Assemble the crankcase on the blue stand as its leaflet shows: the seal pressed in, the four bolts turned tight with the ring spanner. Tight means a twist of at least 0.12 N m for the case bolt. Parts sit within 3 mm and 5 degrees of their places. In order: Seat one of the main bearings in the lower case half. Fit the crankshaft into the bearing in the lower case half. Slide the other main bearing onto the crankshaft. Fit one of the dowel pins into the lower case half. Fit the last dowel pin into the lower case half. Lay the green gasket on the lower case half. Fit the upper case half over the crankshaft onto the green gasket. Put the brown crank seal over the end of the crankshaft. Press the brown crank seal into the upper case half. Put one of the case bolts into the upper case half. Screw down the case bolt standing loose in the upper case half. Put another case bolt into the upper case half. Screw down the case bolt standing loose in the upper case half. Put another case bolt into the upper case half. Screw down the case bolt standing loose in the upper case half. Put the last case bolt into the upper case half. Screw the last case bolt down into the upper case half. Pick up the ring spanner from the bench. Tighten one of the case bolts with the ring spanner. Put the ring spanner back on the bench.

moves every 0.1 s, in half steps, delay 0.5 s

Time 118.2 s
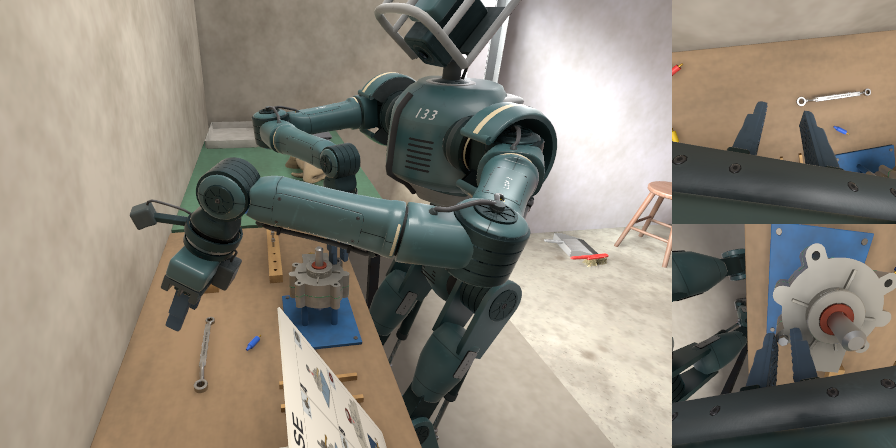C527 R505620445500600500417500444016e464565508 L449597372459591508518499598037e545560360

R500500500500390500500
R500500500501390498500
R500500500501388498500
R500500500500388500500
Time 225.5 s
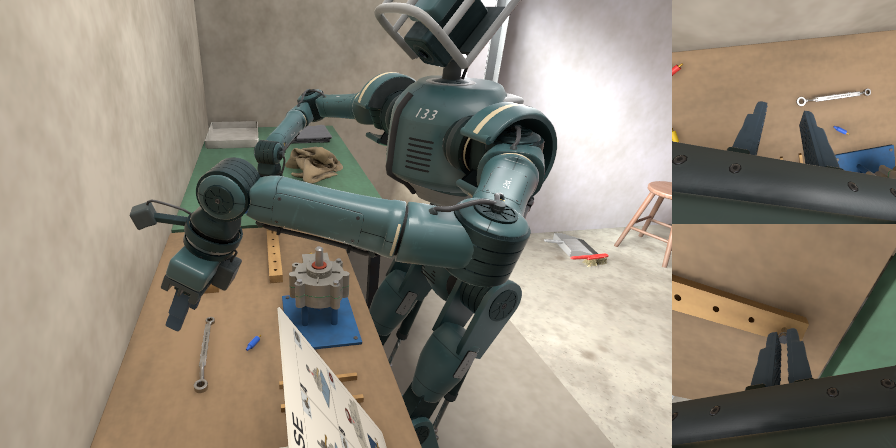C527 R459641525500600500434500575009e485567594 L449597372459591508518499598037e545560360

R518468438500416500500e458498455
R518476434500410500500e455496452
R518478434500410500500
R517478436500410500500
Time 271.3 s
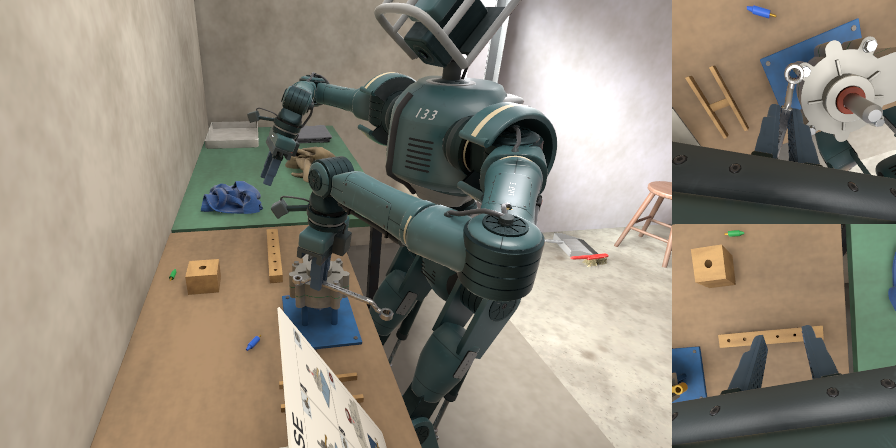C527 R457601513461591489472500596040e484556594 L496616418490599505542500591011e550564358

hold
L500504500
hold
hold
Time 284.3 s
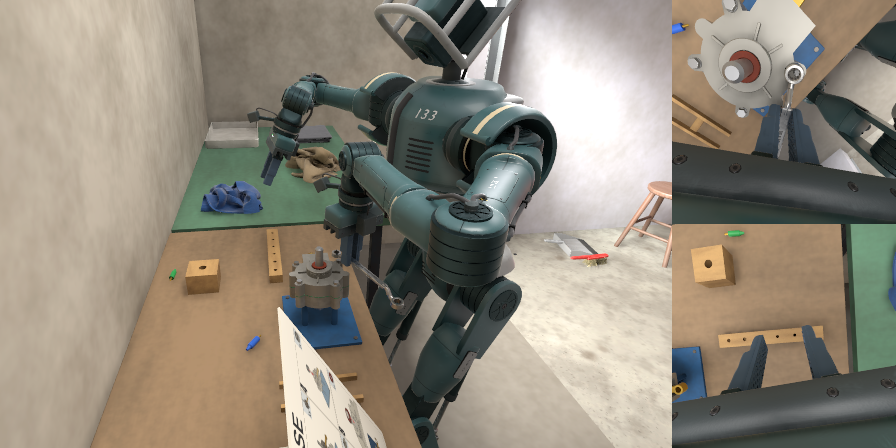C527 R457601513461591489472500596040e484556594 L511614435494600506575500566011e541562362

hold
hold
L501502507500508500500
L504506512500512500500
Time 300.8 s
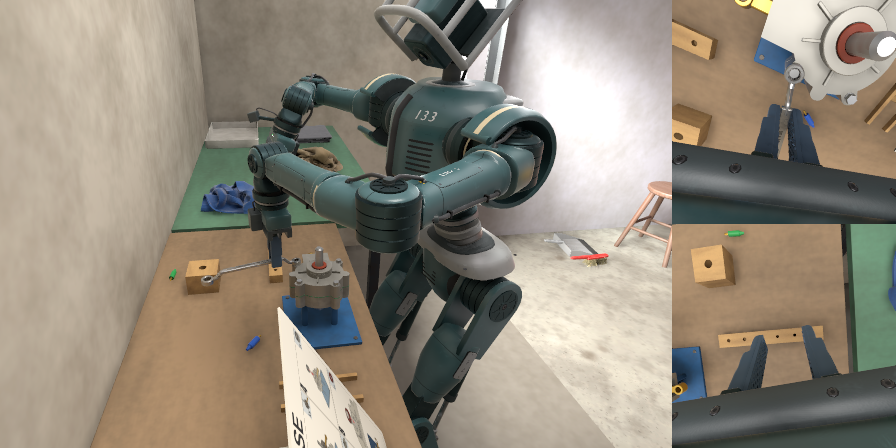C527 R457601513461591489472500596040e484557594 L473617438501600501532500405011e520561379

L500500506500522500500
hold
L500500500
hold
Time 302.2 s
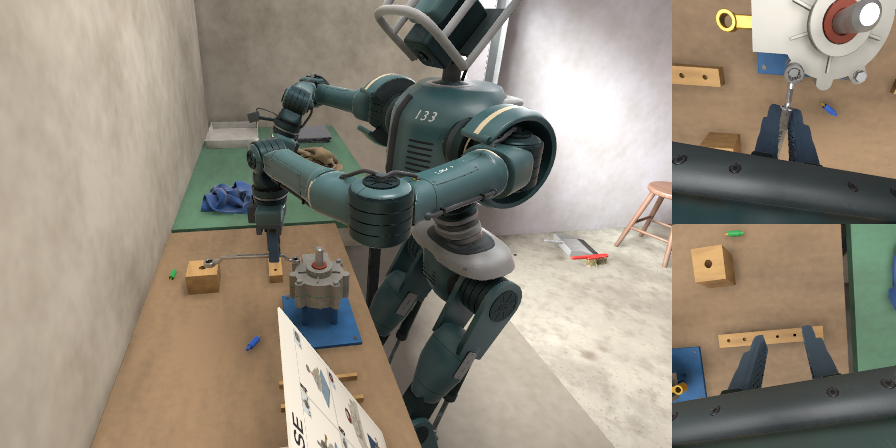C527 R457601513461591489472500596040e484557594 L472615442502600501501501400011e518561382

L439544458499412502500
L446560468494414504500e493518512
L449568471490416504500
L448570473487418506500
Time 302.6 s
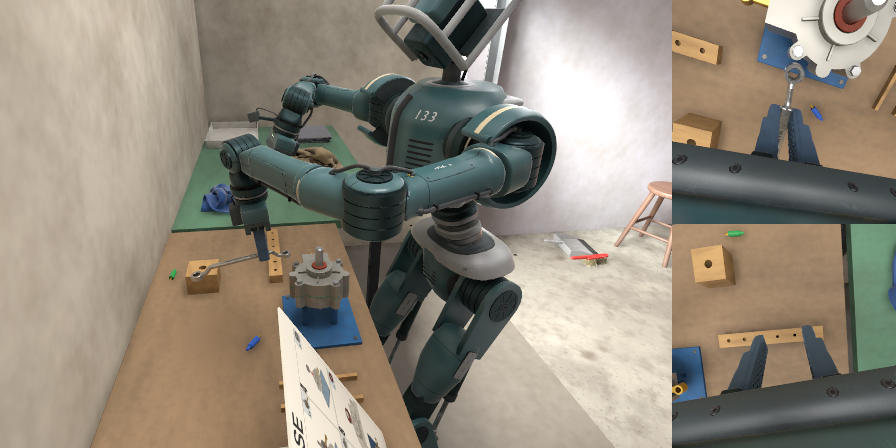C527 R457601513461591489472500596040e484557594 L465613437512599504531500405011e515560385

L451572476487420506500
L456568480487424506500
L466562484489430506500
L478556489492456503500
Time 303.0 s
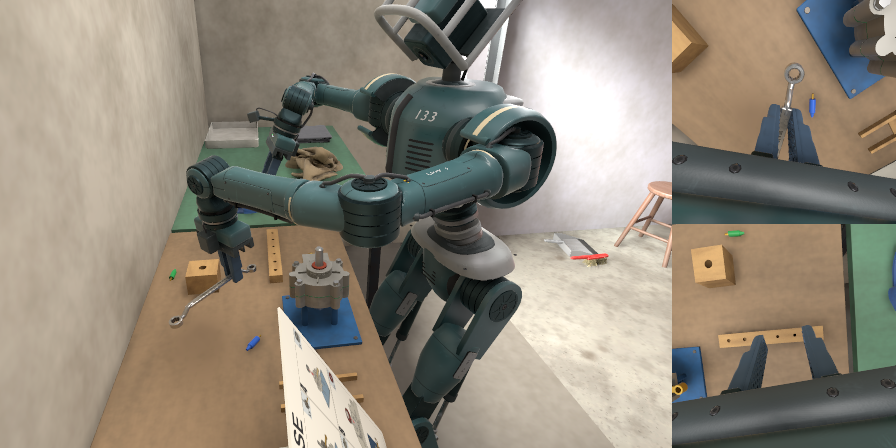C527 R457601513461591489472500596040e484556594 L452621428508599509581499441011e514564387

L489546496497484503500
L496534499
L500522500500500500517
hold
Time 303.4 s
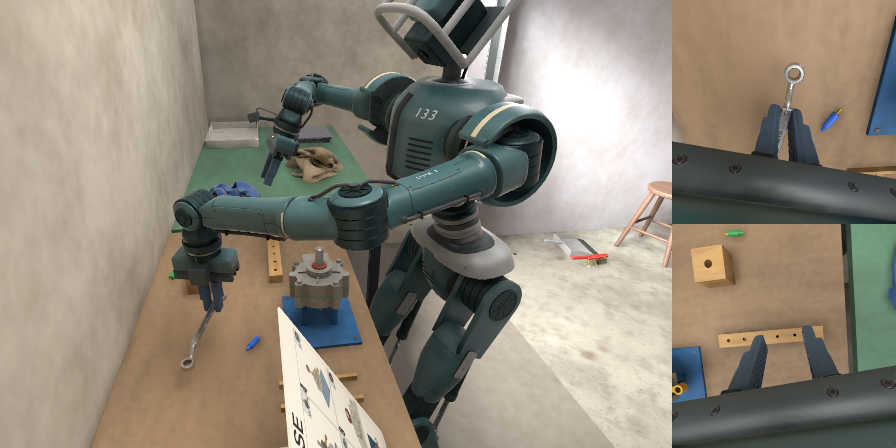C527 R457601513461592489472500596040e484556594 L442636423501600503600499496011e511569394

L499504502
hold
L500500500
hold
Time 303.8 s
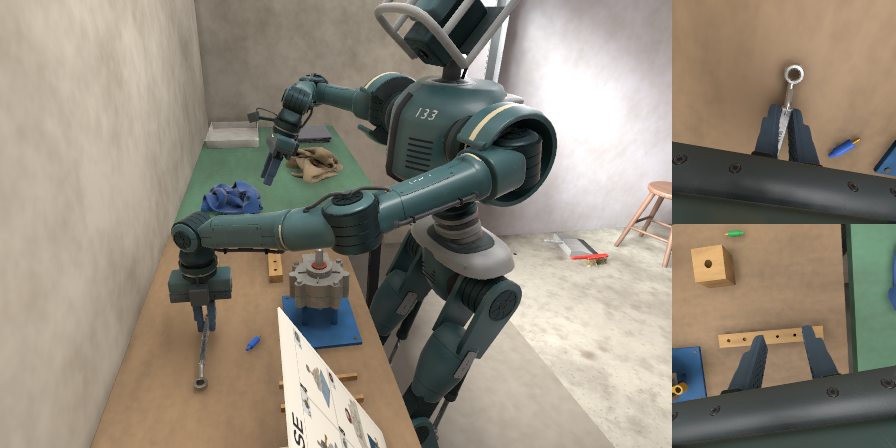C527 R457601513461591489472500596040e484556594 L439646421499600500599501516011e509574399

hold
L500478500
L500452500
L500422500
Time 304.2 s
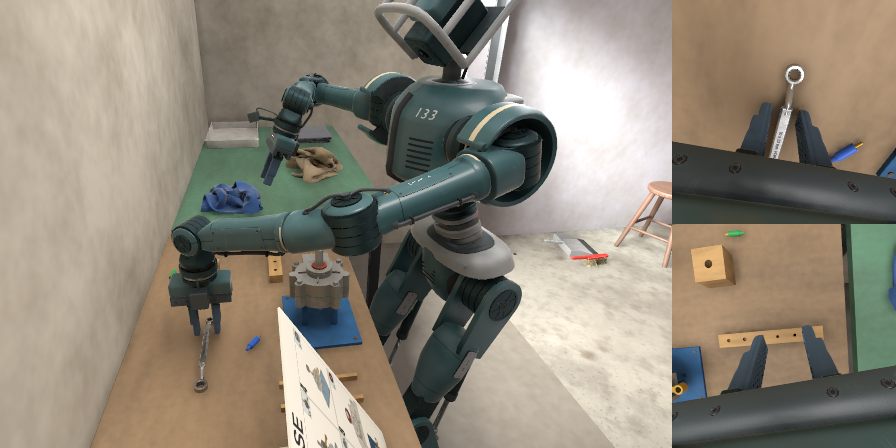C527 R457601513461591489472500596040e484556594 L439647422499600500599501516028e509575400

L500406500
L498398499
L500402500
L500422500
L500444500
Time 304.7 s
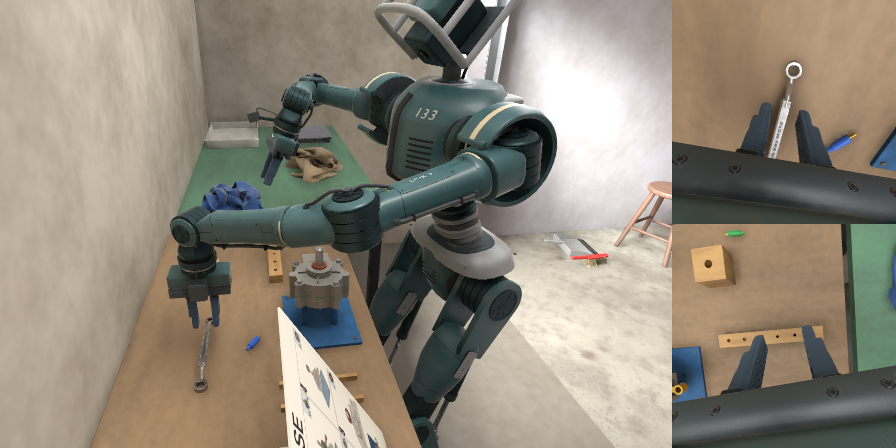C527 R457601513461591489472500596040e484556594 L439641422499600500599501516028e509573399

L500472500
L500490500
hold
hold
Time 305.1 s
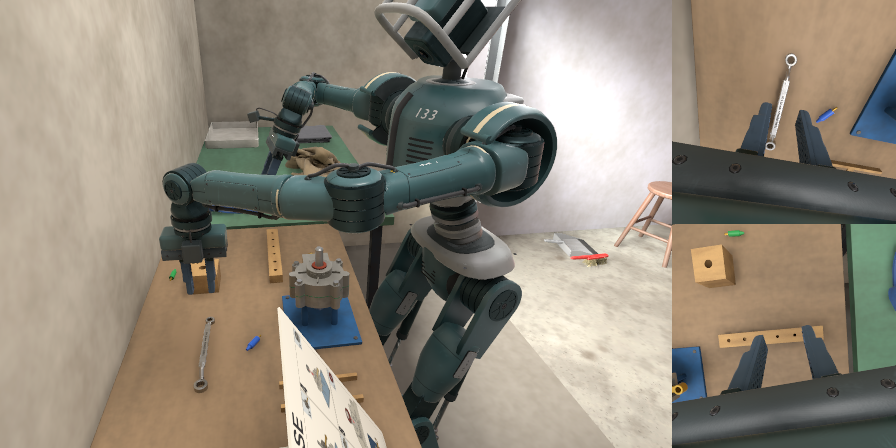C527 R457601513461591489472500596040e484556594 L439620422499600500599501516028e510562395

hold
hold
hold
hold
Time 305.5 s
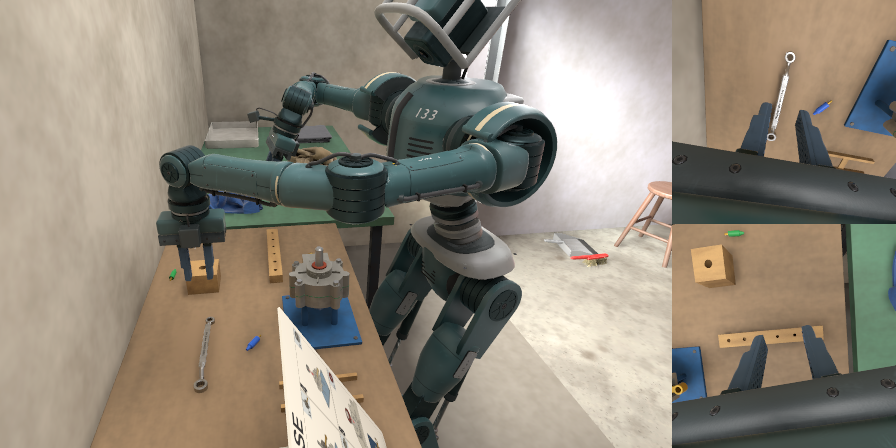C527 R457601513461591489472500596040e484556594 L439615422499600500599501516028e510558395

hold
hold
hold
hold
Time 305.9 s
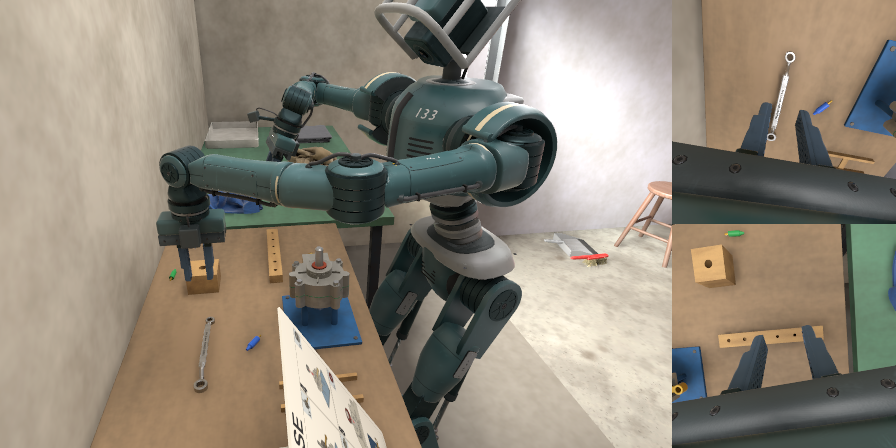C527 R457601513461591489472500596040e484556594 L439615422499600500599501516028e510558395

hold
hold
hold
hold
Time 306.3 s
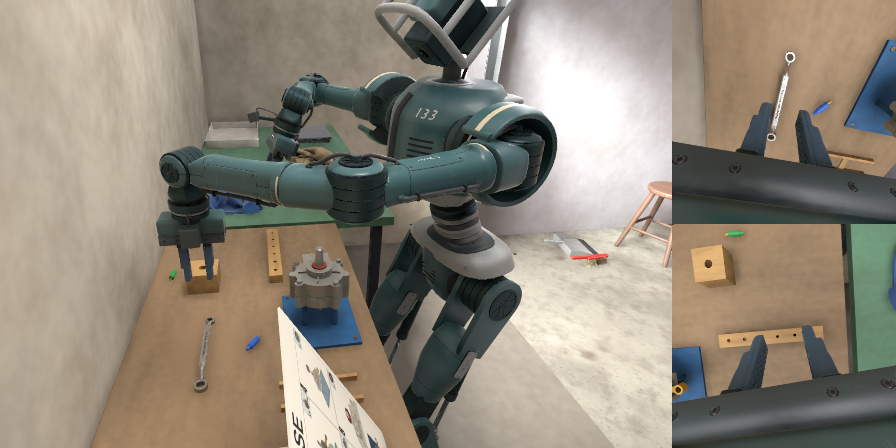C527 R457601513461591489472500596040e484556594 L439615422499600500599501516028e510559395

done
